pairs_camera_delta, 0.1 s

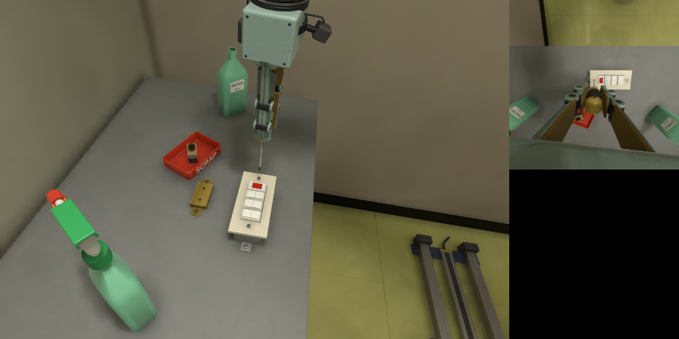R 24 -96 629, -5 67 74, -30 70 -65, 31. Base. Camera 631, 5 -67 -74

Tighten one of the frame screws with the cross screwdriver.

position x=+0 y=-3 z=+0 rotation rx=+1.0 ry=-13.1 rz=-14.4 grip=-31 | base forward=+0 left=+0 turn_left=+0.0
